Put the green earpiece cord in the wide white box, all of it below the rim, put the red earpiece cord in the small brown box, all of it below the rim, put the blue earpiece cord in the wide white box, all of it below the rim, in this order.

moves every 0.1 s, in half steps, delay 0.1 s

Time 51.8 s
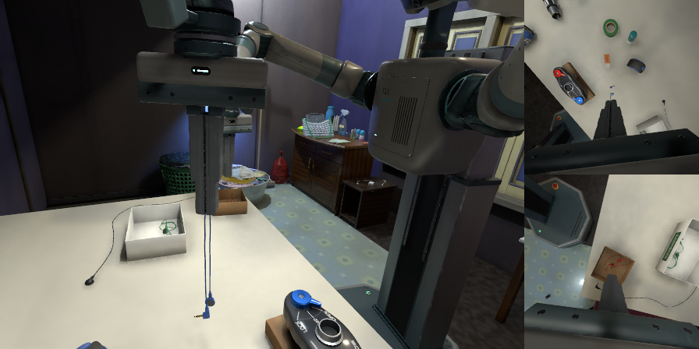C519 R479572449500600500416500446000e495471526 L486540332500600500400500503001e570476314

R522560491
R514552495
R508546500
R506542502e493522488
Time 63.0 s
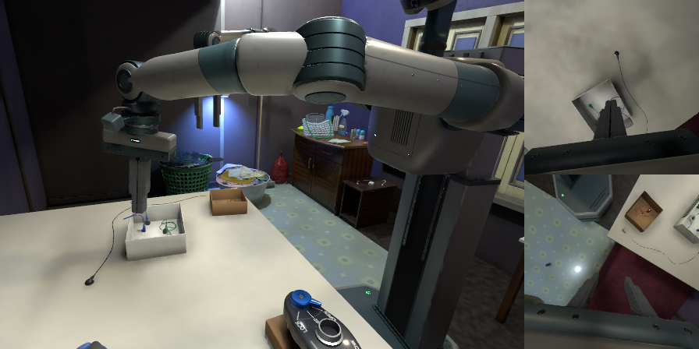C519 R456546501500600500432500427060e509469567 L438574391489599500401489503001e525494362

L527556481
L532554490
L536548496
L534538504
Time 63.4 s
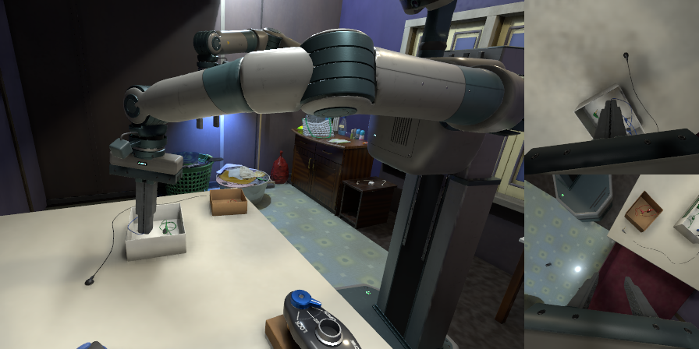C519 R456546501500600500432500427060e509469567 L442584388489599500401489503001e527498356

L526524503
hold
hold
hold
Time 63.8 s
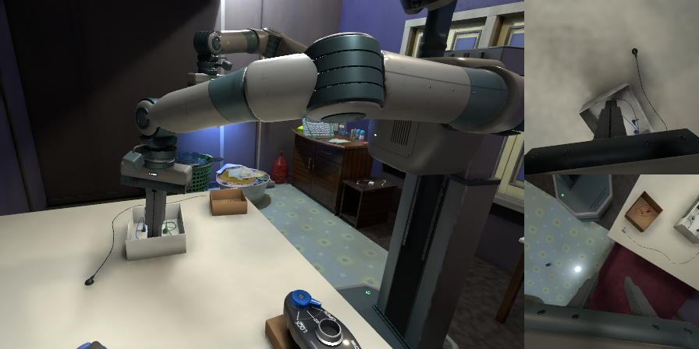C519 R456545501500600500432500427060e509469567 L446588388489599500401489503001e529499353

hold
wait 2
L502498500
L500498500
hold
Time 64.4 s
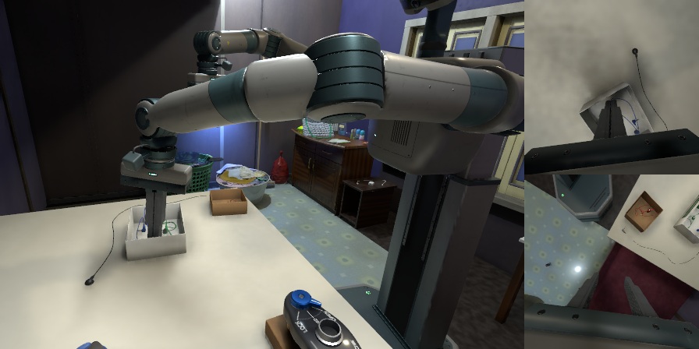C519 R456546501500600500432500427060e509469567 L446588388489599501401489503001e529500353

L502498500
hold
hold
L502498500500500500512
